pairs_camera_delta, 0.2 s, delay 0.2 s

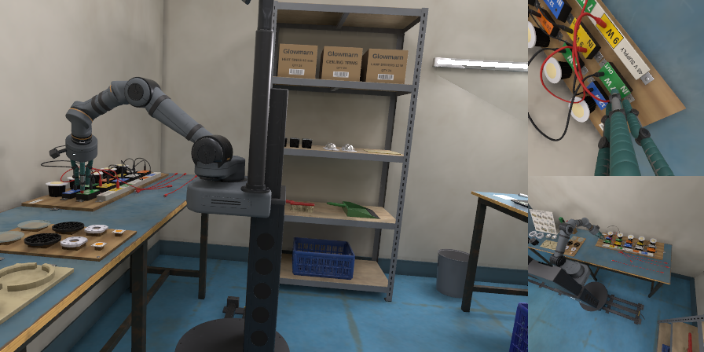R -680 28 1375, -28 77 58, 95 30 6, 24. Base. Camera 1124, 6 -99 -16

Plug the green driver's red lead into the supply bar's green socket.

position x=+41 y=-73 z=+1 rotation rx=-7.8 ry=-13.0 rz=-8.2 | base forward=+0 left=+0 turn_left=+0.0
